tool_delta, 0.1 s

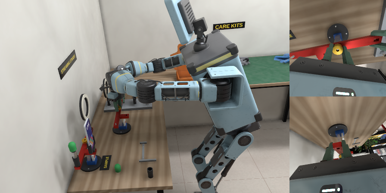R -226 766 1403, 0 77 -64, 100 0 -1, 26. L -228 747 1285, 0 100 0, 44 0 90, 29. Base. Camera 1703, -4 47 88, 100 9 0

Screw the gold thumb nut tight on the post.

R500501500500500500474 L500500499500500520472 B500500500
